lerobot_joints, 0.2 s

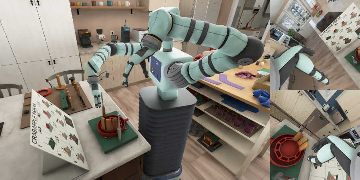R joints 101 17 -83 67 131 -57 -12, 464 164 187, 2 -1 -100, 1 100 -1, 22, tips 13 22 105, 18 57 105, 4 56 105. L joints 53 135 -18 122 140 -92 79, 312 391 422, 0 0 -100, -91 -42 0, 81, tips 13 10 103, 18 -89 104, 3 -90 105. Torso joints 333. Base. Camera 433 847 644, -22 -84 -49, -97 24 1
{"right_j1.pos": 100.6, "right_j2.pos": 17.3, "right_j3.pos": -83.4, "right_j4.pos": 67.4, "right_j5.pos": 131.2, "right_j6.pos": -57.0, "right_j7.pos": -11.8, "right_grip.pos": 27, "right_thumb_x.pos": 12.6, "right_thumb_y.pos": 22.2, "right_thumb_z.pos": 104.5, "right_index_x.pos": 17.8, "right_index_y.pos": 56.9, "right_index_z.pos": 105.2, "right_middle_x.pos": 3.9, "right_middle_y.pos": 56.2, "right_middle_z.pos": 105.4, "left_j1.pos": 52.8, "left_j2.pos": 134.5, "left_j3.pos": -18.4, "left_j4.pos": 122.2, "left_j5.pos": 139.9, "left_j6.pos": -92.3, "left_j7.pos": 79.2, "left_grip.pos": 100, "left_thumb_x.pos": 12.7, "left_thumb_y.pos": 10.3, "left_thumb_z.pos": 103.3, "left_index_x.pos": 17.8, "left_index_y.pos": -89.0, "left_index_z.pos": 104.3, "left_middle_x.pos": 3.4, "left_middle_y.pos": -89.5, "left_middle_z.pos": 105.2, "t1.pos": 332.7, "forward.pos": 0.0, "left.pos": 0.0, "turn_left.pos": 0.0}

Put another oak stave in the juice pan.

{"right_j1.pos": 100.2, "right_j2.pos": 21.9, "right_j3.pos": -85.5, "right_j4.pos": 66.9, "right_j5.pos": 131.5, "right_j6.pos": -55.6, "right_j7.pos": -10.7, "right_grip.pos": 27, "right_thumb_x.pos": 12.7, "right_thumb_y.pos": 22.1, "right_thumb_z.pos": 104.5, "right_index_x.pos": 17.8, "right_index_y.pos": 56.9, "right_index_z.pos": 105.1, "right_middle_x.pos": 3.9, "right_middle_y.pos": 56.2, "right_middle_z.pos": 105.4, "left_j1.pos": 53.0, "left_j2.pos": 134.7, "left_j3.pos": -18.5, "left_j4.pos": 122.1, "left_j5.pos": 140.0, "left_j6.pos": -92.4, "left_j7.pos": 79.0, "left_grip.pos": 100, "left_thumb_x.pos": 12.7, "left_thumb_y.pos": 10.3, "left_thumb_z.pos": 103.3, "left_index_x.pos": 17.8, "left_index_y.pos": -89.0, "left_index_z.pos": 104.3, "left_middle_x.pos": 3.4, "left_middle_y.pos": -89.5, "left_middle_z.pos": 105.2, "t1.pos": 332.0, "forward.pos": 0.1, "left.pos": 0.2, "turn_left.pos": 0.0}
